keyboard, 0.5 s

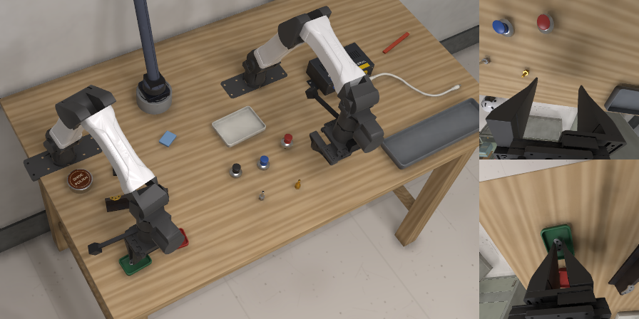R -100 1561 752, 0 100 0, -57 0 82, 12. L 374 1470 1073, -3 100 4, 86 0 50, 75. Camera 1583, 8 82 56, 99 -10 0

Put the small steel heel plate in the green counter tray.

R> d1 f6 s1 z15
